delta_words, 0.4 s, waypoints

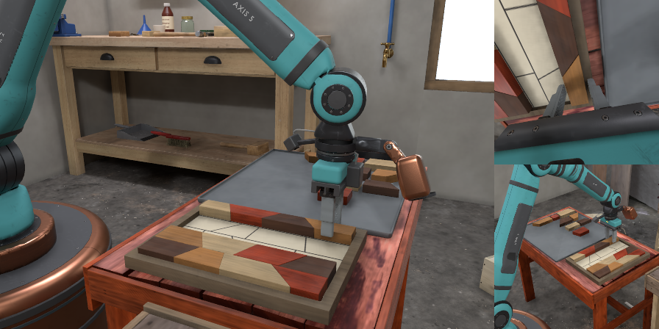R 146 328 687, 0 100 0, 43 0 90, 42. Camera 926, 0 30 95, 100 1 0

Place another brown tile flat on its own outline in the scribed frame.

R right 7 up 32 away 22 ccw 12 open 25
